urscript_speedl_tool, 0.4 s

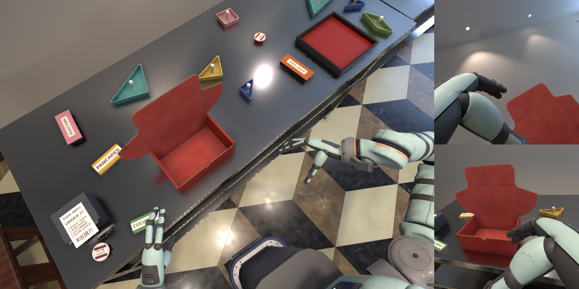R 195 571 179, -61 66 -44, -54 6 84, 81, tips 13 -10 103, 18 89 104, 3 90 105. L -117 539 29, 11 54 84, 15 82 -55, 81, tips 13 10 103, 18 -89 104, 3 -90 105. Base. Camera 826, -1 92 38, 100 1 0

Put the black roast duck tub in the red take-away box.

speedl(in_tool([0.000, 0.000, 0.000, 0.00, 0.00, 0.00]), a=5) # right
rq_move(0) # right
set_thumb([0.000, 0.000, 0.000]) # right
set_index([0.000, 0.000, 0.000]) # right
set_middle([0.000, 0.000, 0.000]) # right
speedl(in_tool([-0.024, 0.129, 0.065, -0.63, 0.50, -1.49]), a=5) # left
rq_move(0) # left
set_thumb([0.000, 0.000, 0.000]) # left
set_index([0.000, 0.000, 0.000]) # left
set_middle([0.000, 0.000, 0.000]) # left
set_base([0.000, 0.000, 0.000])
